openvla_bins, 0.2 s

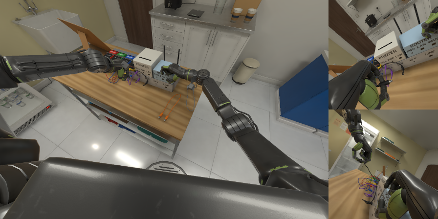R -2 -194 659, -69 19 69, -59 -71 -39, 17, tips 17 24 106, 17 69 108, 7 44 74, -10 40 66, -21 39 59. L -209 -183 615, 6 43 90, -15 90 -41, 0, tips 18 -36 106, 19 -55 108, 7 -45 63, -10 -43 56, -22 -42 51. Base. Head 7 57. Camera 603, 0 -54 -84

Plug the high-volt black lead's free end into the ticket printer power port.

128 128 128 128 128 128 47 128 128 128 128 128 128 128 128 128 128 128 128 128 128 128 120 123 132 124 110 88 0 128 128 128 128 128 128 128 128 128 128 128 128 128 128 128 128 128 128 128 128
